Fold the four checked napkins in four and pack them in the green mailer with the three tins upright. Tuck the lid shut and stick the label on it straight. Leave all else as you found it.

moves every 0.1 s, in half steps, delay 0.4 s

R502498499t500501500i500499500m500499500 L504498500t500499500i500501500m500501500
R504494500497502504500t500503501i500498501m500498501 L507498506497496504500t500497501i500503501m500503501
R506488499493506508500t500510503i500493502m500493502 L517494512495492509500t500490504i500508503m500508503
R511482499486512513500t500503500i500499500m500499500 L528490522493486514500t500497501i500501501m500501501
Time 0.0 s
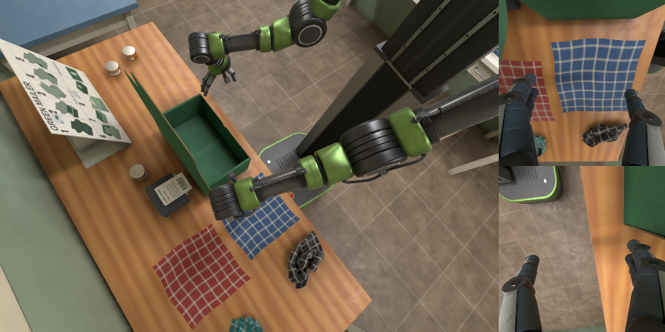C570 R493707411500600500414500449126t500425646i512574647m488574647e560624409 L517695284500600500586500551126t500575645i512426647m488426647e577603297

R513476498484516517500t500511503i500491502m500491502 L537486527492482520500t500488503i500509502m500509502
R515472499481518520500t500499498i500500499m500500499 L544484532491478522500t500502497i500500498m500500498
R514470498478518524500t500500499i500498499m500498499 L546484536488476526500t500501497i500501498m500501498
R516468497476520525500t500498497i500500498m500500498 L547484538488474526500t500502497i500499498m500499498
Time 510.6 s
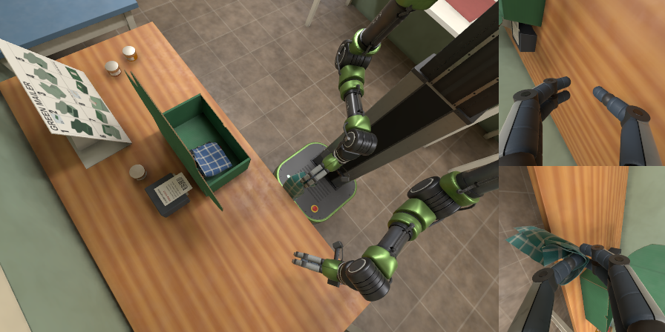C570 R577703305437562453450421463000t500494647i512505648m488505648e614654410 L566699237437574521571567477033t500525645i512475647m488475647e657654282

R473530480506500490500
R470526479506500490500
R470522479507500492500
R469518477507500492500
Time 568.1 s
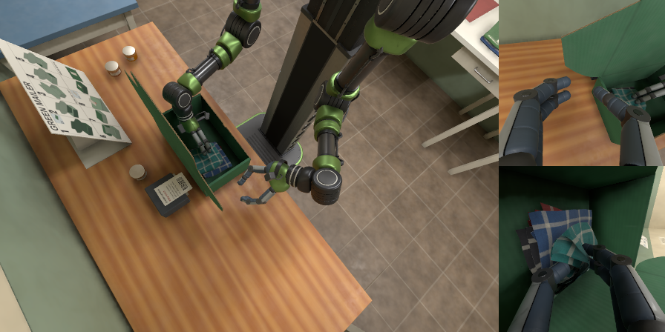C570 R481717339550555433533416456000t500493647i512507648m488508648e514657435 L517669289421557477471499596033t500526645i512475647m488476647e589656366

R502498504503500501500t500496500i500504500m500503500
R501498502t500492500i500508500m500508500
R501498502503500501500m500505500
R498498505504500503500i500504500
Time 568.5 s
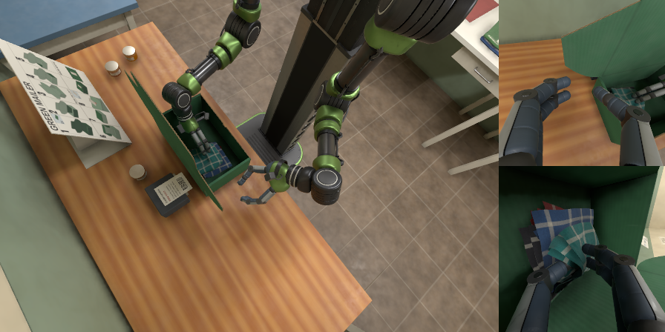C570 R481717340550555433533416456004t500489646i512510647m488510646e514657435 L517669289421557477471499596033t500526645i512475647m488476647e589656366

R495498509504500505500t500499500
R493498512508500507500
R491498518511500508500
R488498521514500511500
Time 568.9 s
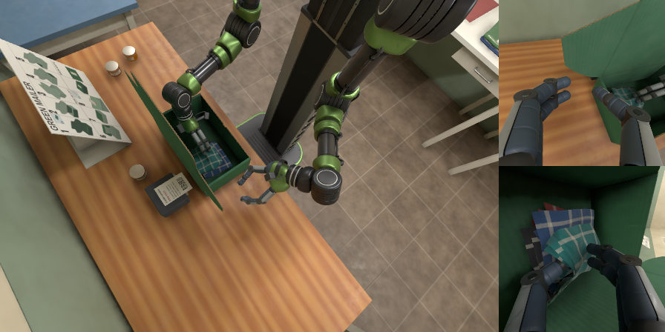C570 R481717340549556433533417455019t500481645i512517647m488517646e514657435 L517669289421557477471499596033t500526646i512475647m488476647e589656366

R485498525517500512500
R483498526517500512500
R484498527517500512500
R485496525517500512500
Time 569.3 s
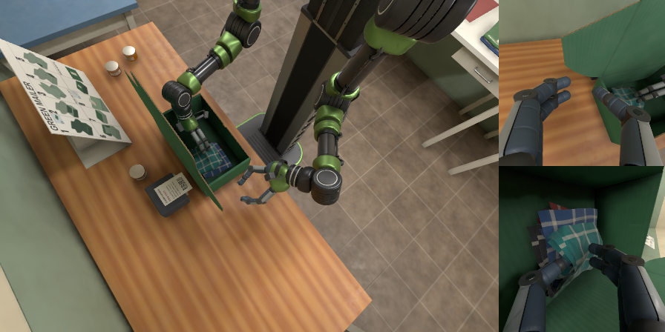C570 R480717342547561436536421451020t500481645i512518647m488518647e514657435 L517669289421557477471499596033t500526645i512475647m488476647e589656366

R487496524515500513500
R489498519513500509500
R490498516511500508500
hold
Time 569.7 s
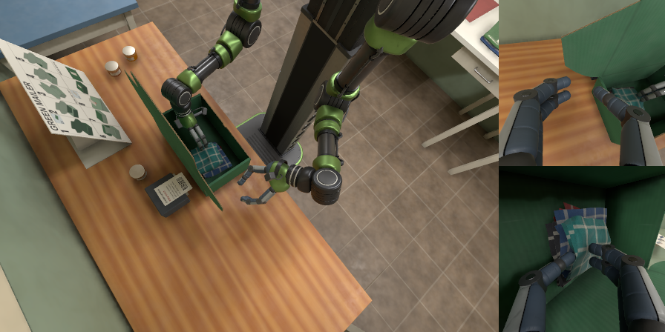C570 R477717346543570442541428444020t500481645i512518647m488518647e515657435 L517669289421557477471499596033t500526645i512475647m488476647e589656366

hold
hold
R501500502
hold
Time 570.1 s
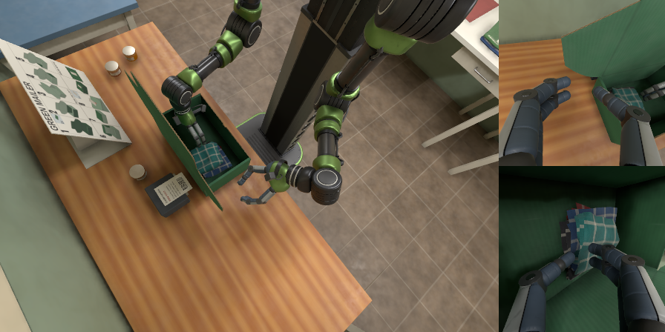C570 R475717349539576448545435439020t500481645i512518647m488518647e515657435 L517669289421557477471499596033t500526645i512475647m488476647e589656366

hold
R502488504499502503500t500499500m500501500
R500476504499506503500i500501500
R500462504498508505500
R500456504498510505500t500498500i500502500m500502500
R501450506497512508500
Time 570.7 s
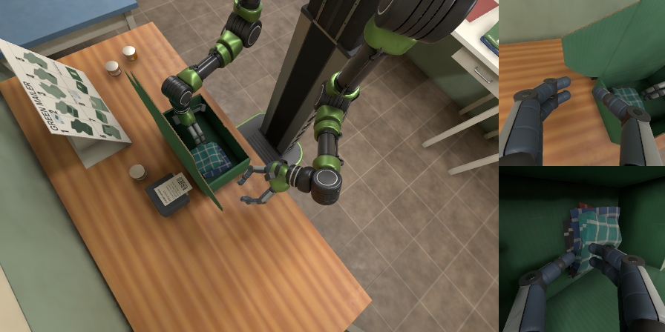C570 R474717350538577448546436438020t500481645i512518647m488518647e515657435 L517669289421557477471499596033t500526646i512475647m488476647e589656366

R500446509497514508500t500498500i500502500m500502500
R501442511497514508500
R501442511496514506500t500499500m500501500
R502442513494516507500i500501500m500501500
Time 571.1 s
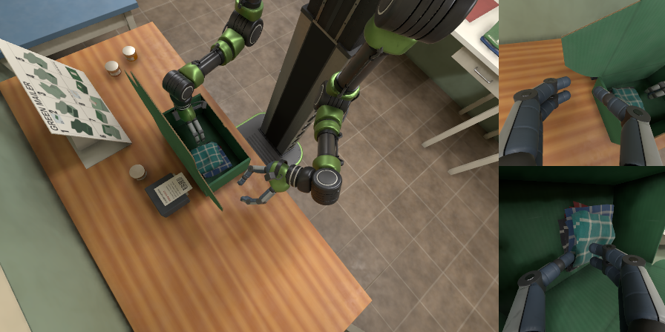C570 R474711350532577446544437436024t500479646i512520647m488520647e517657438 L517669289421557477471499596033t500526645i512475647m488476647e589656366

R502444513494518507500t500499500i500502500m500501500
R502450514494518505500t500499500m500501500
R501456515494518505500t500498500i500502500m500502500
R499462516493520503500
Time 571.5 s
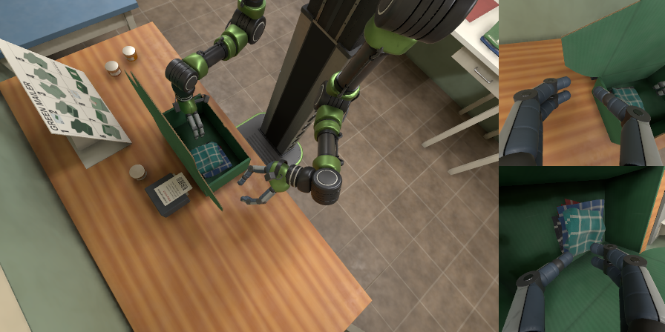C570 R474701352524578442542437434026t500478646i512521647m488521647e519657441 L517669289421557477471499596033t500526646i512475647m488476647e589656366

R497468517493522503500t500498500i500502500m500502500
R493474519494524501500
R490478520494526501500t500498500i500502500m500502500
R487480524494528501500m500502500
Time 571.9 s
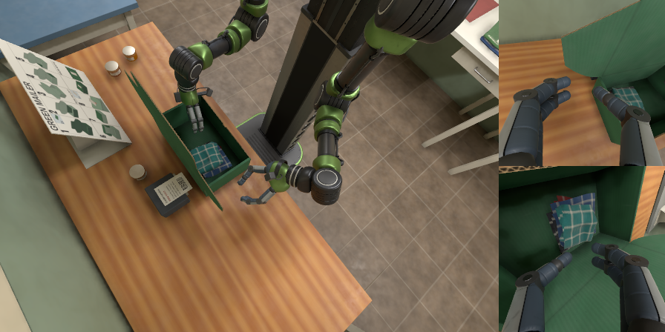C570 R473693354515576437536436432030t500476646i512523647m488523647e522657445 L517669289421557477471499596033t500526646i512475647m488476647e589656366

R482482526492530502500t500497500i500502500m500503500
R476482533492534502500t500498500i500502500
R471484538491538500500t500497500i500503500m500503500
R469484541491540500500i500502500
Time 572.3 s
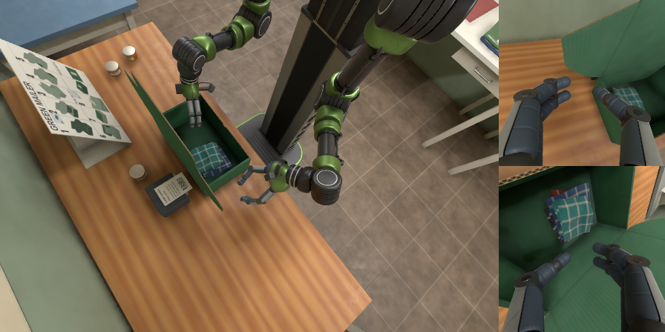C570 R471689357505574433527434430033t500474646i512525647m488525647e525657448 L517669289421557477471499596033t500526645i512475647m488476647e589656366

R466486545491542500500t500498500i500502500m500502500
R463486548491544500500
R461486554491546500500t500498500i500502500m500502500
R460486556490548498500
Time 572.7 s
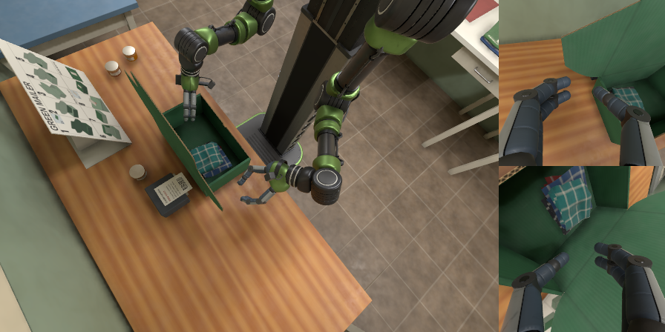C570 R466687362490570430512431429039t500471646i512527647m488528647e529656452 L517669289421557477471499596033t500526645i512475647m488476647e589656366

R461486558490548498500t500498500i500503500m500503500
R460488561490548498500t500498500m500502500
R461488563491550500500t500498500i500503500m500502500
R462490564490550498500t500498500
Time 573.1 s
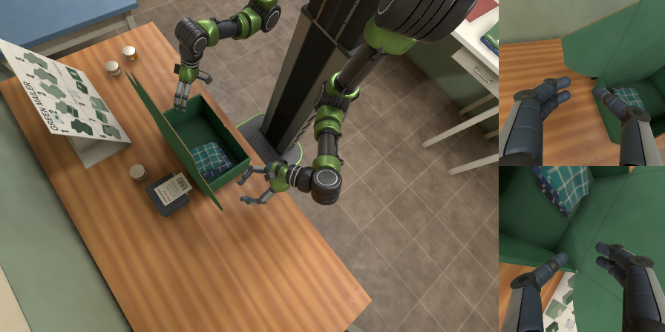C570 R460684371473567431494427432043t500469646i512529647m488529647e534655455 L517669289421557477471499596033t500526645i512475647m488476647e589656366

R465490565492550497500t500498500i500502500m500502500
R465492567492548497500t500498500
R467492566492548497500t500497500i500502500m500503500
R467494566492546497500i500502500
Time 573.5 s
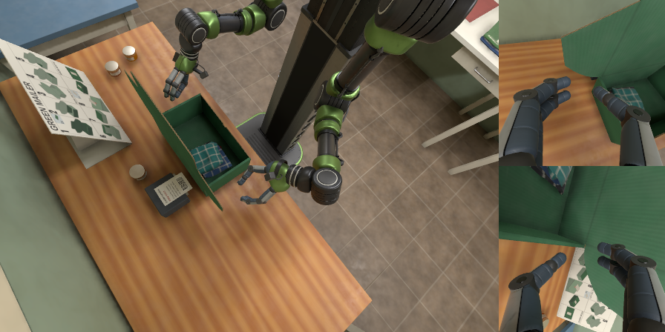C570 R452682381455564438475424441047t500467646i512532647m488531647e539654457 L517669289421557477471499596033t500526646i512475647m488476647e589656366

R468494564490546498500t500497500i500503500m500503500
R470496563492544497500
R475498559492542497500t500499500
R482498542495530498500
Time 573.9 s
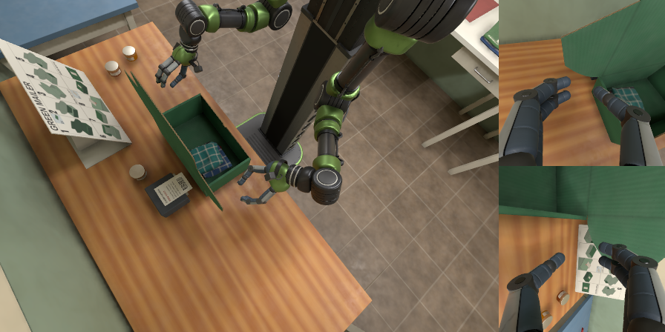C570 R446681392440562449458422454052t500465646i512533647m488534647e544653456 L517669289421557477471499596033t500526645i512475647m488476647e589656366

hold
R497498508
hold
hold
